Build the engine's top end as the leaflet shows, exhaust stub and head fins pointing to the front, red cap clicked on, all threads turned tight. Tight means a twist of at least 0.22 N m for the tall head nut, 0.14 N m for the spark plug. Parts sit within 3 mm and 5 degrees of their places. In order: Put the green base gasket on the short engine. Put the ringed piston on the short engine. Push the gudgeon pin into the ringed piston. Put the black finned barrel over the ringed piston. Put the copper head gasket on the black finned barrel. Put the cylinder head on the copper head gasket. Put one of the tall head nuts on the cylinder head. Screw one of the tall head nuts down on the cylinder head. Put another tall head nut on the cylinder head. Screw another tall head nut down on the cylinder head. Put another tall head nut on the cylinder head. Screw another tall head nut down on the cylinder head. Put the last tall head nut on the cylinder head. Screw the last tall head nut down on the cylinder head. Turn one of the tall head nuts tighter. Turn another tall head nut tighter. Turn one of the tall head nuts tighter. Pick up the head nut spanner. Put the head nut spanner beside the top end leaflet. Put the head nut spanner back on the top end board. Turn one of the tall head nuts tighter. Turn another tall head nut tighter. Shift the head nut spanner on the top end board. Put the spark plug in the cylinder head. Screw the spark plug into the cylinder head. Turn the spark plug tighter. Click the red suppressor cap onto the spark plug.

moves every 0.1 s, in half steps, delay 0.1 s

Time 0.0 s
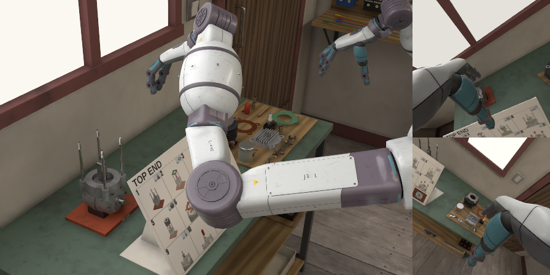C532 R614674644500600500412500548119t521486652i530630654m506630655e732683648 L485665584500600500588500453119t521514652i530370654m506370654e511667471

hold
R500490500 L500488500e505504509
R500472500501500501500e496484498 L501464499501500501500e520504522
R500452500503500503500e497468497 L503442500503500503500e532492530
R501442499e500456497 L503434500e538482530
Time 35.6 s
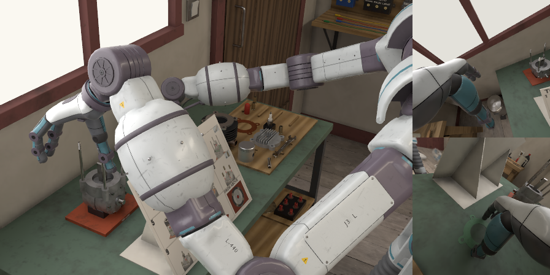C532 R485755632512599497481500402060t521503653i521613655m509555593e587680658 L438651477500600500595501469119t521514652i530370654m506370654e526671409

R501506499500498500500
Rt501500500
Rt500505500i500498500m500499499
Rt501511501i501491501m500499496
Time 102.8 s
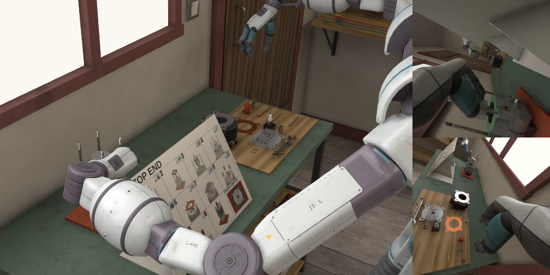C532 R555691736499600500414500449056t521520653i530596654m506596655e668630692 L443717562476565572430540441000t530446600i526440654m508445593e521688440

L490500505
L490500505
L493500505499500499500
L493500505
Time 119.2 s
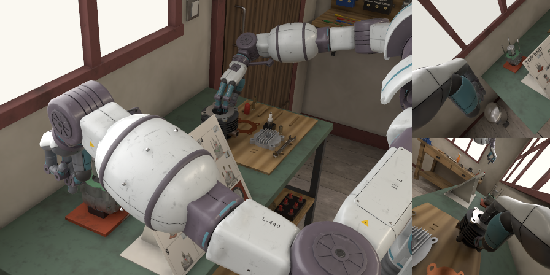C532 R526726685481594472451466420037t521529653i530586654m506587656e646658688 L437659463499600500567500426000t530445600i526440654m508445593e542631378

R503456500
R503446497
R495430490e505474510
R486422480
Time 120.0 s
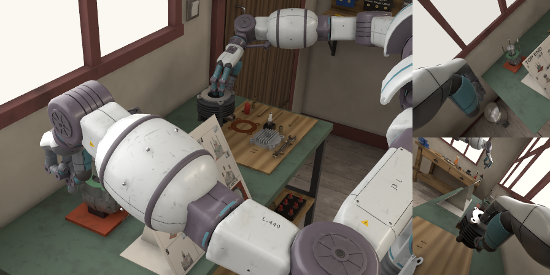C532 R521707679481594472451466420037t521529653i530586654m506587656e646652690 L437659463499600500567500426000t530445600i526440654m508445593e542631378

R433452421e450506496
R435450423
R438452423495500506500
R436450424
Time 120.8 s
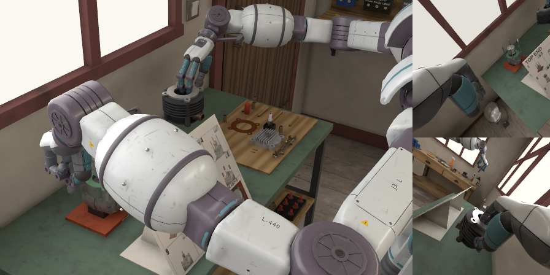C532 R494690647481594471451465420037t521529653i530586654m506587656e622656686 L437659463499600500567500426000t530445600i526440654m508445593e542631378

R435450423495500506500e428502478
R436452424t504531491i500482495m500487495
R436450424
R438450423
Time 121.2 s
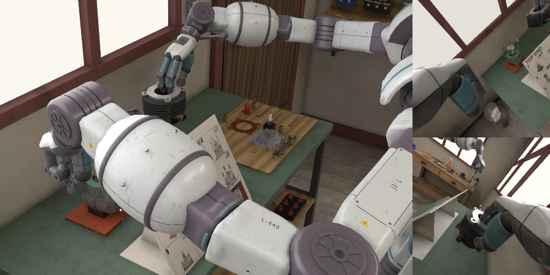C532 R478681629481593470451464420037t521529653i530586654m506587656e607655681 L437659463500600500567500426000t530445600i526440654m508445593e542631378

R438452423e423490469
R435450423495498506500e423486466
R435448423
R438452423
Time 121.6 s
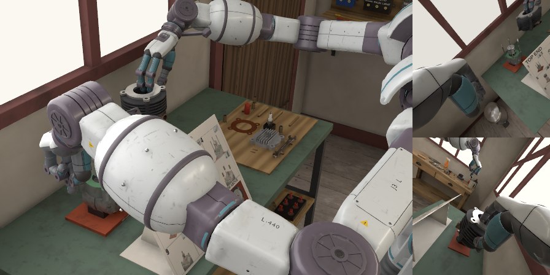C532 R464673613481593470452464420037t522529653i530586655m506587655e591653674 L437659463500600500567500426000t530445600i526440654m508445593e542631378

R438452423
R436450424
R436454424e428478452
R441466428e435480453
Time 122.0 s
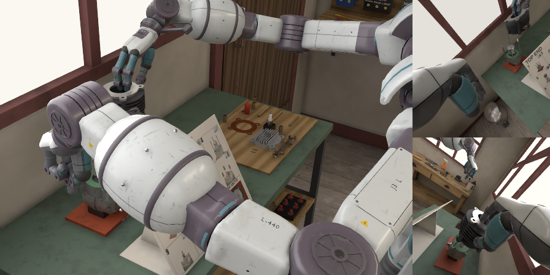C532 R450665597480593469453463420037t522529653i530586655m506587655e574650664 L437659463500600500567500426000t530445600i526440654m508445593e542631378

R451498440495500506500
R466530456
R486544480
R498534496
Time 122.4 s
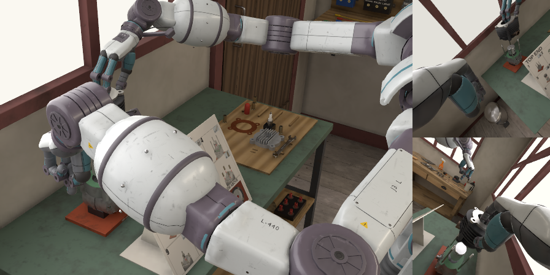C532 R439665584480593468453463420037t522529653i530586655m506587655e563649654 L437660462500600500567500426000t530445600i526440654m508445593e542631378

R504514504
R506506503
R506500500
hold
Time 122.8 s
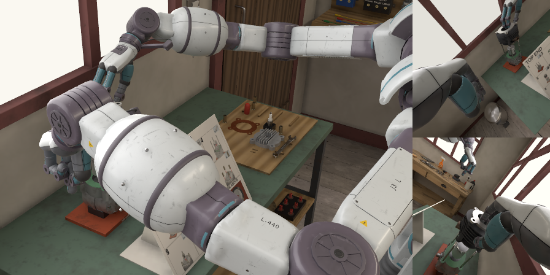C532 R438672583479593468453462420037t522529653i530586655m506587655e563653653 L437659463499600500567500426000t530445600i526440654m508445593e542631378

hold
hold
hold
hold
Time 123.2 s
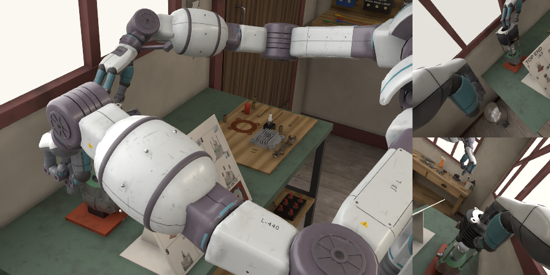C532 R438673583479593468453462420037t522529653i530586655m506587655e564653653 L437660463500600500567500426000t530445600i526440654m508445593e542631378

hold
hold
R506486500
R507486501
hold
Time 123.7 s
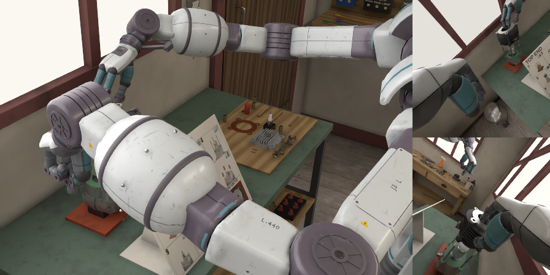C532 R438672583479593468453462420037t522529653i530586655m506587655e564653653 L437659463500600500567500426000t530445600i526440654m508445593e542631378

hold
hold
hold
R501492501
R501496501
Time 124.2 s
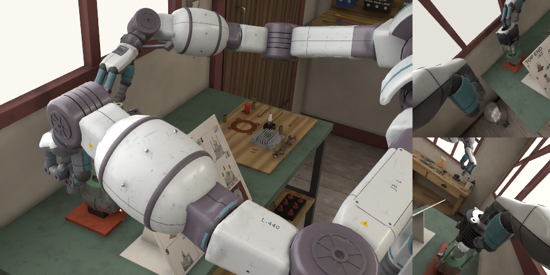C532 R438672583479593468453462420037t522529653i530586655m506587655e564653654 L437660463500600500567500426000t530445600i526440654m508445593e542631378

R501498501
R503496503496500504500
R504496501
R504496501
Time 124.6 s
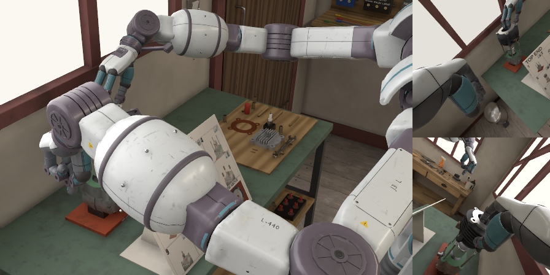C532 R438674584479593468453462420037t522529653i530586655m506587655e564654653 L437660463500600500567500426000t530445600i526440654m508445593e542631378

R504498498e500500503
R503498500
R504500501
R504500501
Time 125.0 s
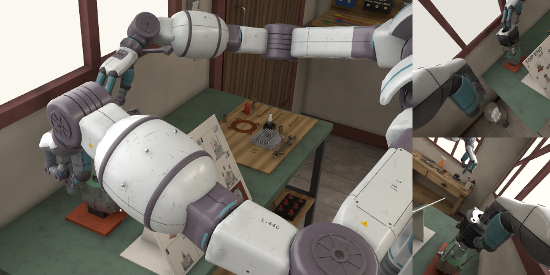C532 R438675583479592468453462420037t522529653i530586655m506587655e564654653 L437659463499600500567500426000t530445600i526440654m508445593e542631378

hold
hold
hold
R504502501
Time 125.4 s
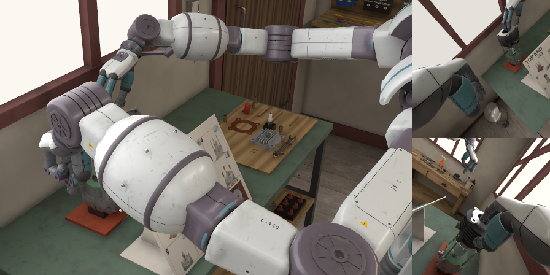C532 R438677584479592468453462420037t522529653i530586655m506587655e564655653 L437659463500600500567500426000t530445600i526440654m508445593e542631378

R504516501
R504524501
R501520501
R501516501
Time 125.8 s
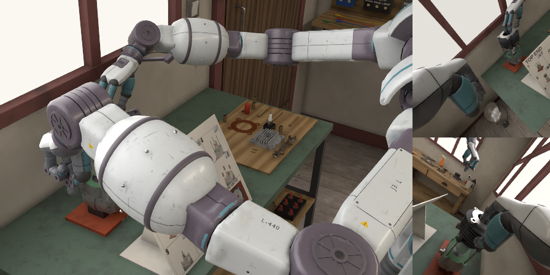C532 R438682584479592468453462420037t522529653i530586655m506587655e565657653 L437660463500600500567500426000t530445600i526440654m508445593e542631378

R504518501t502530491m499487494
R506514500
R504508501
R504504501
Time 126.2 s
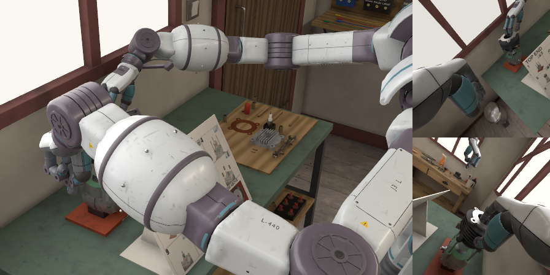C532 R438687584479592468453462420037t521528653i529586655m506587655e566660652 L437660463500600500567500426000t530445600i526440654m508445593e542631378

R504504501
R504508501
R503512500e499506499
R503518500
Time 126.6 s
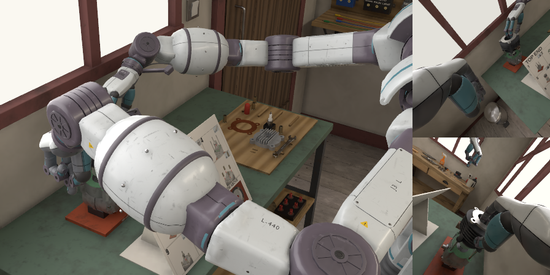C532 R438691584479592468454462420037t521528653i529586655m506587655e566662651 L437660463500600500567500426000t530445600i526440654m508445593e542631378

R504518501
R503520503
R501518501
R504520501
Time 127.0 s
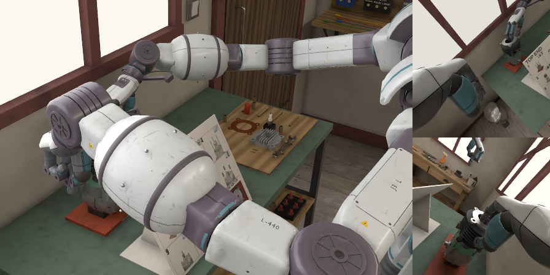C532 R438697584479592468453462420037t521528653i529586655m506587655e566664650 L437660463500600500567500426000t530445600i526440654m508445593e542631378

R504520501
R504520501
R503518503
R504508501
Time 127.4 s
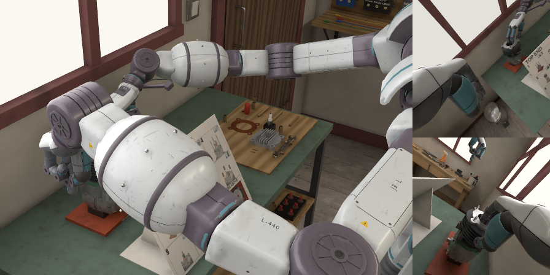C532 R438704584479592468453462420037t521528653i529586655m506587655e567668649 L437660463500600500567500426000t530445600i526440654m508445593e542631378

hold
hold
hold
hold
R501492501496498504500
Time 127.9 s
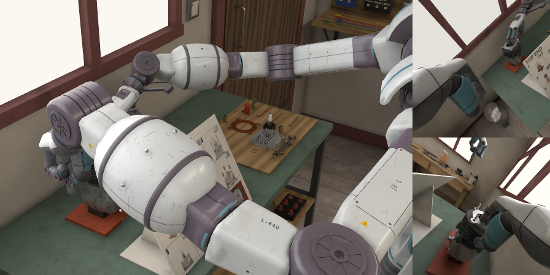C532 R438705584479592468453462420037t521528653i529586655m506587655e567669648 L437659463500600500567500426000t530445600i526440654m508445593e542631378

R501494501
R503496503
hold
R503490500
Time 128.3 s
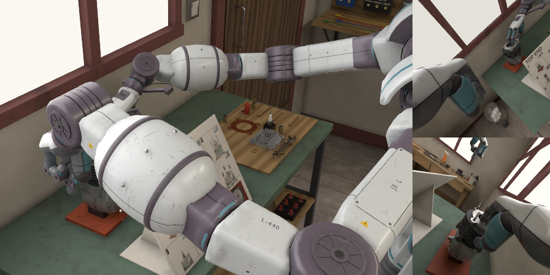C532 R438706584479592468454462420037t522528653i529586655m506587655e567670648 L437660463500600500567500426000t530445600i526440654m508445593e542631378

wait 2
R503496500500500500500t501516497i501491498m500494498
Rt500499500i500499500m500499500
Ri500501500m500501500
hold
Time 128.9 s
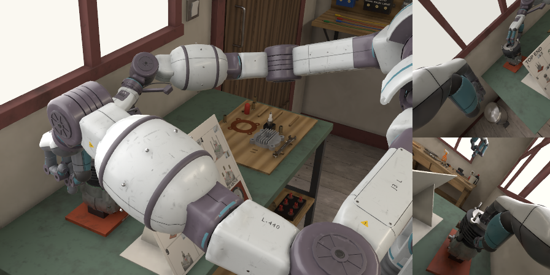C532 R437707584479593469454463419039t522527653i529586655m506587655e566669647 L437659463499600500567500426000t530445600i526440654m508445593e542631378

Rt500501500i500501500m500501500
Rt500500499i500501500m500501500
Rt500496500i500504500m500505500
Rt500495500i501506500m500507499
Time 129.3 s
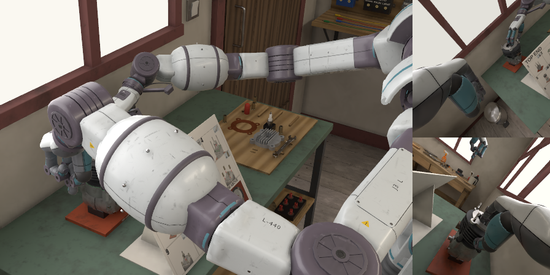C532 R438706584479592468454462420042t521526653i529588655m506589655e567669648 L437660463500600500567500426000t530445600i526440654m508445593e542631378

Rm500505499
Rt500499500m500501499
Rt500501500i500500499
Ri500499500
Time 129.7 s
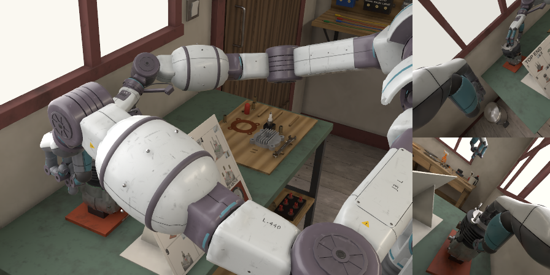C532 R438706584479592468454462420051t521522653i530594654m506594654e567670648 L437660463500600500567500426000t530445600i526440654m508445593e542631378

Ri500499500
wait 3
R500494500
R500488500
R500476500e498484509
R500464500e496478510
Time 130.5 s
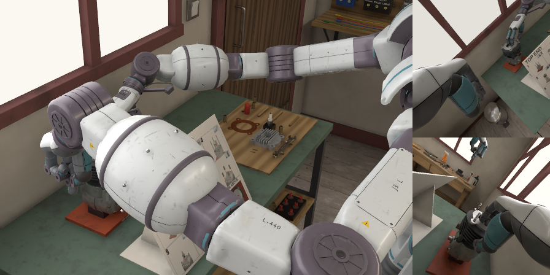C532 R438705584479592468454462420051t521523653i530593655m506594654e567669648 L437659463499600500567500426000t530445600i526440654m508445593e542631378

R499448501e495472512
R500434500e494468513
R500430500
R500440500
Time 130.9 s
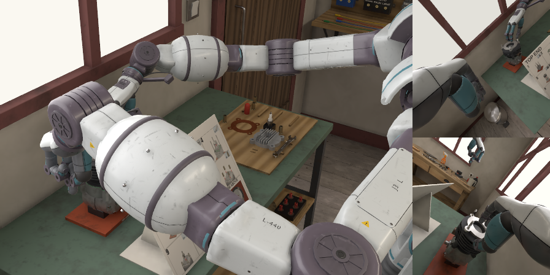C532 R438695584479592468454462420051t521523653i530593655m506594654e566664650 L437659463499600500567500426000t530445600i526440654m508445593e542631378

R500462500
R500482500
hold
hold
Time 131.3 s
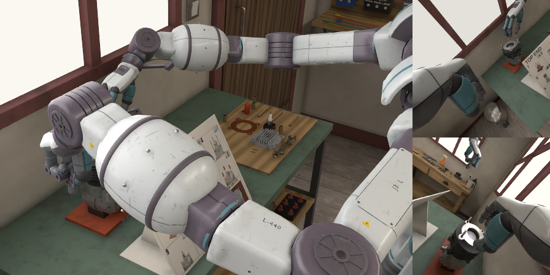C532 R438687584479592468454462420051t521523653i530593655m506594654e565660652 L437659463499600500567500426000t530445600i526440654m508445593e542631378

hold
hold
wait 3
R497502500
hold
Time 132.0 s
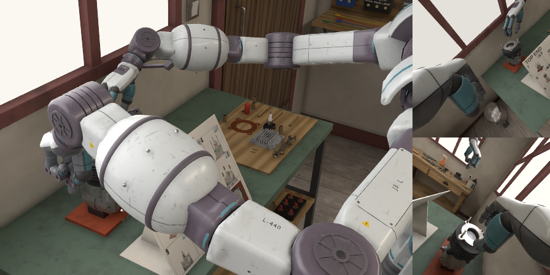C532 R438687584479592468454462420051t521523653i530593655m506594654e565660652 L437659463499600500567500426000t530445600i526440654m508445593e542631378

hold
hold
Rt500499500i500501500m500499500
Rt500493502i499509502m500488494
Rt500480502i496522502m501474478
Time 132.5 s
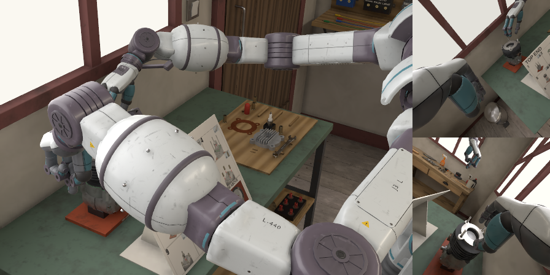C532 R438687584479592468454462420051t521522653i530594655m506593654e565660651 L437659463499600500567500426000t530445600i526440654m508445593e542631378

Rt500470500i493531499m502464455
Rt501475498i493523497m502474449
Rt500482497i495515496m502487466
Rt500491498i498506498
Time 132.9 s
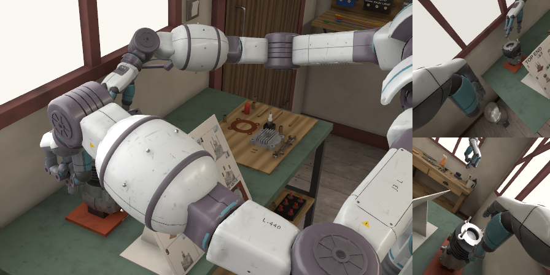C532 R438687584479592468454462420077t522493654i523625654m508556604e565660651 L437659463499600500567500426000t530445600i526440654m508445593e542631378

Rm500499493
Rm500500495
R508504510t500504501i500496501
R526514531501502499500t500508501i500492502
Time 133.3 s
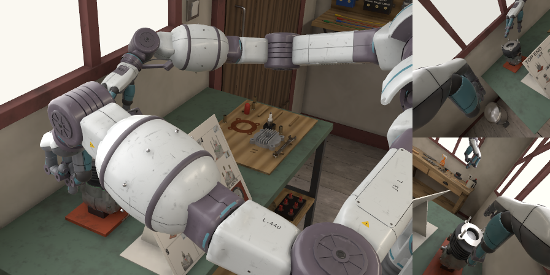C532 R438687584479592468454462420085t521487652i521629653m508554594e565660651 L437659463499600500567500426000t530445600i526440654m508445593e542631378

R547524553503506494500t500509501i500490501e548504546
R562532572504508493500i500493501e565504559
R571534580503508494500t500505500i500495500e574506558
R571538583501508493500i500497501e579508555
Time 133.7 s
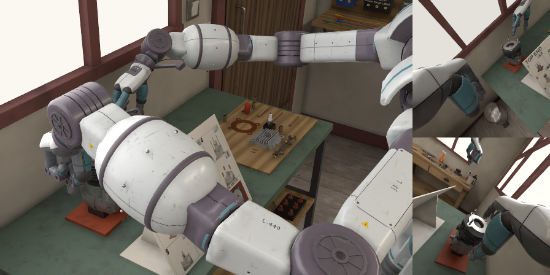C532 R446691593480594471450465421071t522496653i522619655m508554593e574661660 L437659463499600500567501426000t530445600i526440654m508445593e542631378

R570536581502508491500t500513501i500488501m500500497e578502551
R571540580504508490500t500502500i500499500m500500499e576502547
R571538580504508493500t500508501i500493501m500500498e576500544
R571536583504508493500t500495499i500506499m500500502e576496541
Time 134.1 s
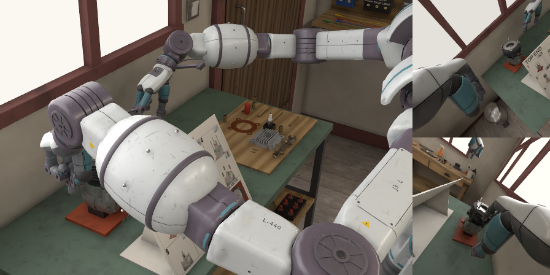C532 R463700613483595474443470424059t522504654i522612655m508554592e591662671 L437659463499600500567501426000t530445600i526440654m508445593e542631378

R572538581502508491500e574496537
R571538583502508491500e573494533
R571538580504508493500t500498500e572492530
R570536581504508493500e572488527
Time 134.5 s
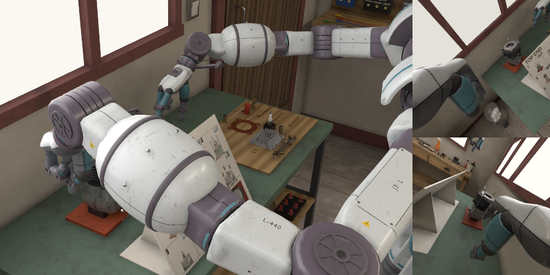C532 R478708630487597478437474427065t521500653i522616655m508554593e607662679 L437659463499600500567501426000t530445600i526440654m508445593e542631378

R571538580504508490500
R571538583504508490500
R572540581504508493500
R571538583504508493500
